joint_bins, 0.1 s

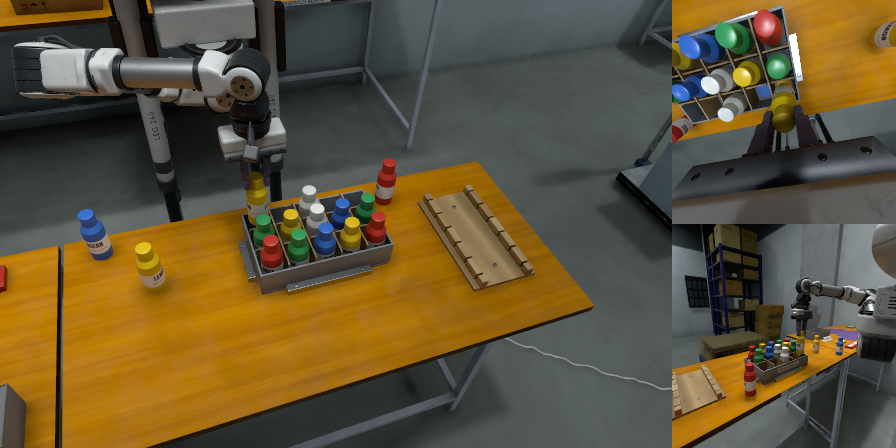R joints 71 112 -63 129 -56 95 65, 558 12 176, 1 0 -100, -1 -100 0, 27. Torso joints 595. Base. Camera 1255 -124 824, -62 28 -73, 34 94 6

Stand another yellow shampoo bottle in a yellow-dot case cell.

128 126 122 132 123 124 129 50 128 128 128 128
